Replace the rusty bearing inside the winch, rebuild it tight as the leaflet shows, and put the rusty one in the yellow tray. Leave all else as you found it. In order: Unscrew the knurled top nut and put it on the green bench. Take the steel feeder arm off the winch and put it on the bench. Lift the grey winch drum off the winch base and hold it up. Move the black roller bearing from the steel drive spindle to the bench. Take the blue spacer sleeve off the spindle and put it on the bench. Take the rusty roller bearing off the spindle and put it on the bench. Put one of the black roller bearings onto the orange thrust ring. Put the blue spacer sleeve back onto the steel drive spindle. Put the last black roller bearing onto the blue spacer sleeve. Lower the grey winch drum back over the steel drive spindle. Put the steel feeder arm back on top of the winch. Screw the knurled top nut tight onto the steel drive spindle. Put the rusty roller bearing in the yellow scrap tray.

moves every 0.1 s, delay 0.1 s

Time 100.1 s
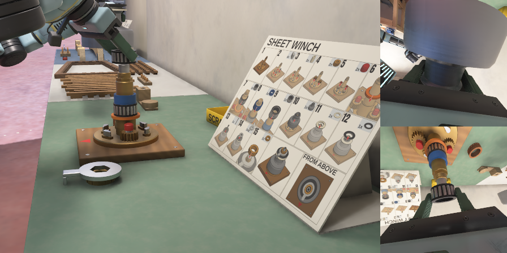C516 R467527482552571548433500574055e442498379 L443504555546521414588500547081e351530587

R499520499
R499516499
R499512499
R499511500
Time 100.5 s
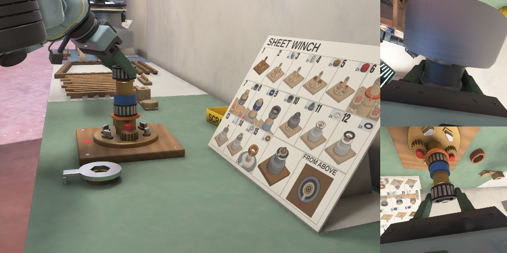C516 R467535481552571548433500574055e443502379 L443504555546521414588500547081e351530587

R499513500
R499516499
R499513499
R500507499
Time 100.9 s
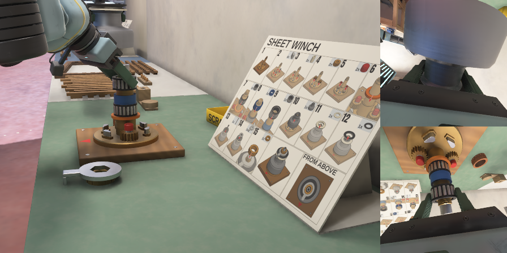C516 R467541482552571547433500574055e443505379 L443504555546521414588500547081e351530587

R499503499
hold
hold
hold
R499500500500500500540
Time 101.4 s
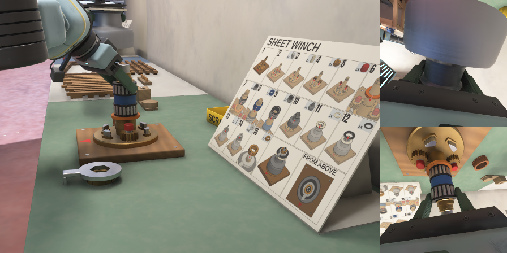C516 R467543481552571548433500574055e444506379 L443504555546521414588500547081e351530587

hold
hold
R500499499
hold
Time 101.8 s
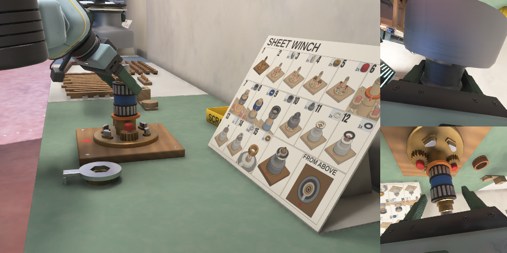C516 R467543482552571548433500574092e444506379 L443504555546521414588500547081e351530587

hold
R497497497 L500497497
R493491494 L501497492
R487483486500501501500 L504496481e502500499
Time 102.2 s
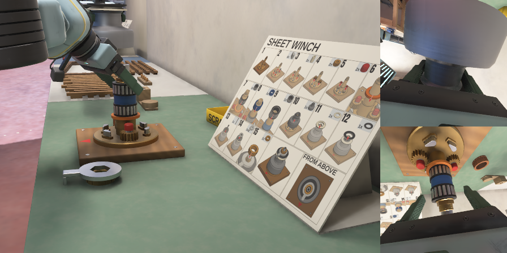C516 R466542481552571547433500574095e443505378 L443504554546521414588500548081e351530587

R481475476 L508496470e505500498
R483477465497503504500 L511496460
R490490456494506509500 L513496453
R498503452493508513500 L514496449
